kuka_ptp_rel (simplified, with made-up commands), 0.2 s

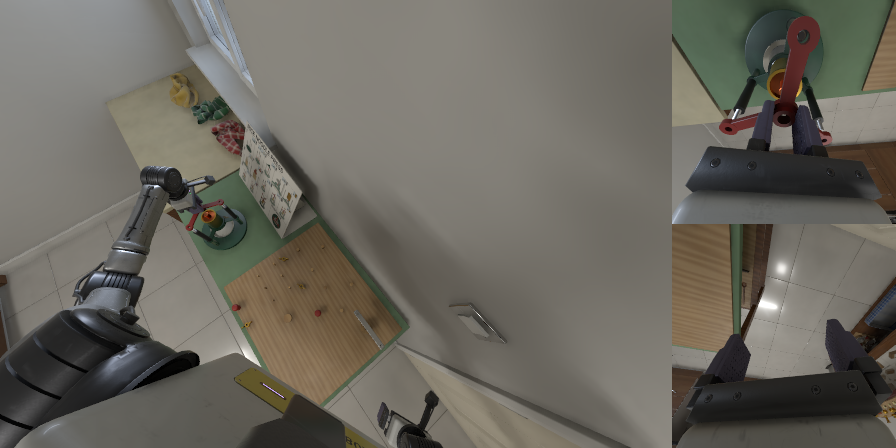R joints -58 15 -6 137 3 -78 15, 50 -250 203, 0 0 -100, 0 -100 0, 94. L joints -12 43 25 83 43 -91 -66, 303 642 233, -1 0 -100, -69 -72 0, 26. Torso joints 617. Base. Head 27 68. Camera 211 26 960, 33 17 -93, 46 -89 0

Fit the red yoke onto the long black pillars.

R: PTP_REL {A1 0.05, A2 -0.01, A3 -0.02, A4 -0.01, A5 -0.01, A6 -0.03, A7 0.00}
L: PTP_REL {A1 0.50, A2 -0.35, A3 -0.82, A4 -1.46, A5 -0.41, A6 1.30, A7 -0.47}
L: GRIP(16.4)
